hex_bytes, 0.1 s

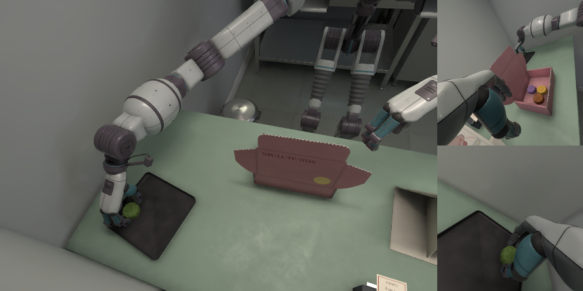R -387 746 284, 1 100 1, -46 1 -89, 46, tips 22 23 153, 30 89 154, 6 91 154. L 341 563 379, -12 99 -6, 90 14 42, 70, tips 21 -13 153, 30 -103 154, 6 -103 154. Base. Camera 1654, -11 82 56, 99 14 0

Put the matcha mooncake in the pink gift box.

8078636E5800800800BBA800800800800800800800800800800800800800800800693800800800800800800800800800800800800
